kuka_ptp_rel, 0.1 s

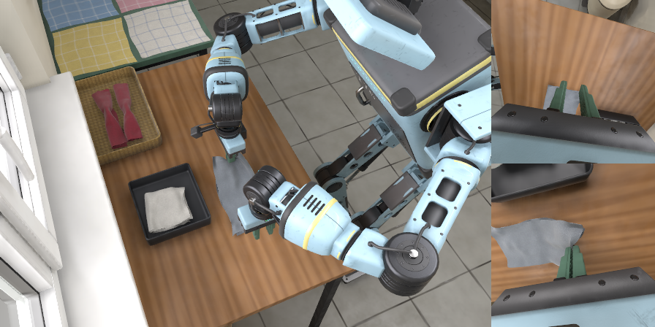R joints 99 25 -76 99 74 -98 69, 494 -84 76, -1 1 -100, 2 -100 -1, 2. L joints 115 39 -89 101 87 -89 -28, 513 179 114, -1 0 -100, 100 0 -1, 25. Torso joints 379. Base. Camera 751 629 1148, -22 -52 -83, -92 39 0

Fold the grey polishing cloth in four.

R: PTP_REL {A1 1.33, A2 -1.11, A3 -0.58, A4 -0.81, A5 1.02, A6 0.03, A7 0.62}
R: GRIP(0.0)
L: PTP_REL {A1 -0.05, A2 -0.01, A3 -0.03, A4 -0.02, A5 -0.03, A6 0.04, A7 -0.01}
